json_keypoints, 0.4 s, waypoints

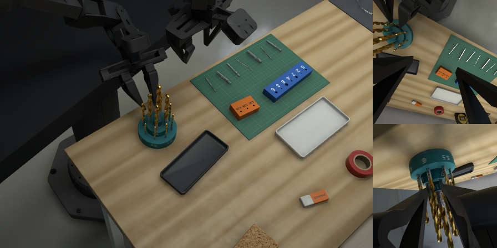R 311 -68 866, 79 -30 -54, 36 93 1, 22. L 352 34 983, 4 4 -100, 3 100 4, 66. Camera 659 -449 1566, -30 47 -83, 77 63 8
{"right": {"points": [216.9, -32.4, 930.3, 303.7, -88.1, 865.5, 319.1, -48.8, 866.0]}, "left": {"points": [346.7, 28.8, 1102.5, 352.9, 76.8, 984.6, 350.6, -9.1, 980.9]}}

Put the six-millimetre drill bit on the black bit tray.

{"right": {"points": [216.9, -32.4, 930.4, 307.6, -78.1, 865.7, 315.1, -58.9, 865.9]}}
